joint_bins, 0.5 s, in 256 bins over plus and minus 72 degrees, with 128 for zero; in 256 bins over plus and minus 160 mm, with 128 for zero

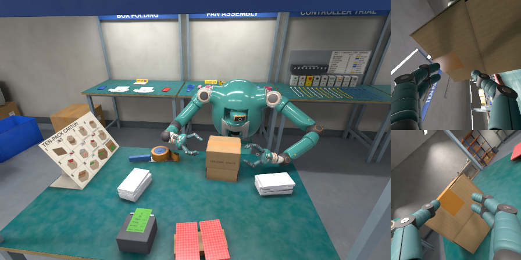R joints 39 43 5 98 123 -58 67, 552 -175 160, 35 94 5, 68 -21 -70, 59, tips 0 -39 146, 12 37 147, -12 37 147. L joints 55 65 -51 102 30 37 5, 535 91 134, 38 -89 27, 51 -4 -86, 59, tips 0 38 145, 12 -37 147, -12 -37 147. Torso joints 375. Base. Camera 1488 52 765, -86 -22 -46, -24 97 -1

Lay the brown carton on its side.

109 101 128 141 127 159 133 120 128 128 128 128 128 128 128 128 128 128 128 128 128 128 128 128 119 128 128 128 128 128 128 128 128 128 128 128 128 128
